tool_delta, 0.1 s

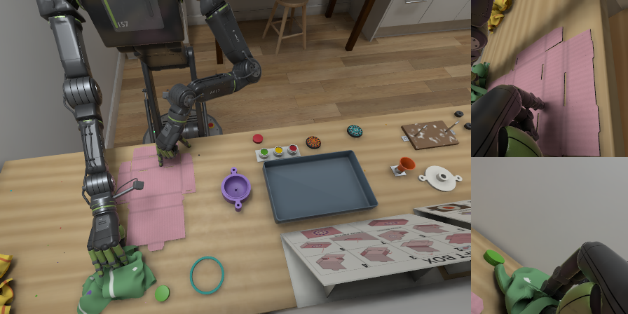R -307 707 91, 21 75 -63, 24 -66 -71, 0, tips 17 32 123, 21 49 125, 5 47 125, -12 47 122, -28 88 110. L -219 738 450, 17 97 -18, 75 -1 66, 73, tips 15 12 123, 15 -107 123, 6 -44 74, -10 -40 66, -21 -39 60. Base. Camera 749, 0 86 51, 100 0 0

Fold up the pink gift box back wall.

R499501501500500500499t503533484i498478488m501490494r500501500l500501500 L503505509495501502485t500500500i505516505m500500500r500500500l500500500 B500500500
